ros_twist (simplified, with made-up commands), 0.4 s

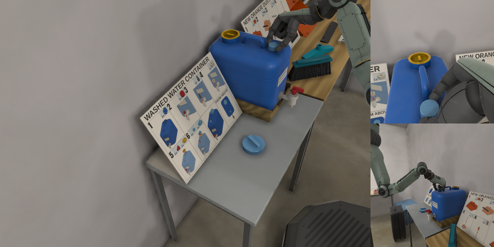R 593 -62 296, 13 56 -82, 97 -22 0, 18, tips 20 30 149, 20 83 150, 8 52 90, -13 48 80. Camera -21 787 935, 59 -38 -71, -62 -77 -10

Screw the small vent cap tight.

twist: {linear: {x: -0.001, y: 0.001, z: -0.002}, angular: {x: 0.00, y: 0.00, z: -0.29}}
gripper: {position: 0.001}
thumb: {thumb_x: 0.003, thumb_y: 0.033, thumb_z: -0.010}
index: {index_x: 0.006, index_y: -0.033, index_z: -0.009}
middle: {middle_x: 0.000, middle_y: -0.002, middle_z: -0.008}
ring: {ring_x: 0.000, ring_y: 0.001, ring_z: -0.008}
